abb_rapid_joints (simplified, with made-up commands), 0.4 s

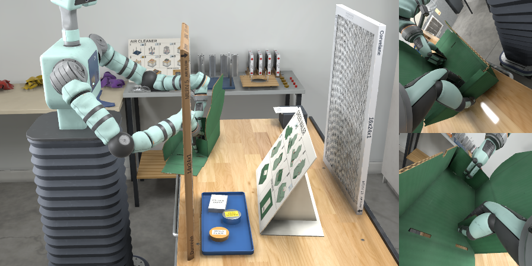R joints 35 29 -37 90 74 -74 5, 484 -85 966, 1 0 -100, 55 83 1, 0, tips 14 36 103, 14 46 104, 4 44 102. L joints 46 25 -34 76 96 -105 -28, 496 115 988, 10 25 -96, 13 96 26, 12, tips 14 -27 103, 17 -50 104, 3 -52 104. Torso joints 402. Base. Camera 481 -1935 1821, 1 92 -39, 100 -1 -2
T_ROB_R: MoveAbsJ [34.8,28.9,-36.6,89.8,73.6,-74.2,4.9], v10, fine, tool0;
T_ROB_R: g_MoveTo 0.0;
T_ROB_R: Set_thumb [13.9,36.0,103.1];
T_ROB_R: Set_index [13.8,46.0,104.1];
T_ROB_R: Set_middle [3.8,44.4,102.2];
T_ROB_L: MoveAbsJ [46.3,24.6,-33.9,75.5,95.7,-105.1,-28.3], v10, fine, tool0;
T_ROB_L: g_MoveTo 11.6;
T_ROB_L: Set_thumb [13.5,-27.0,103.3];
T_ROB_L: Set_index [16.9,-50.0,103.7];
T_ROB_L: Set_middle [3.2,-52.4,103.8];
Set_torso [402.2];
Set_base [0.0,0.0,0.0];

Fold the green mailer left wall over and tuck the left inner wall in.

T_ROB_R: MoveAbsJ [34.8,28.8,-36.6,89.6,73.5,-74.1,4.8], v10, fine, tool0;
T_ROB_R: g_MoveTo 0.1;
T_ROB_R: Set_thumb [16.1,56.0,93.1];
T_ROB_R: Set_index [16.8,30.5,96.7];
T_ROB_R: Set_middle [4.0,41.5,101.1];
T_ROB_L: MoveAbsJ [44.3,25.1,-32.6,77.7,94.6,-102.8,-31.1], v30, fine, tool0;
T_ROB_L: g_MoveTo 0.4;
T_ROB_L: Set_thumb [14.8,-46.1,96.6];
T_ROB_L: Set_index [17.3,-38.0,100.0];
T_ROB_L: Set_middle [4.2,-47.0,102.7];
Set_base [0.2,0.0,0.0];
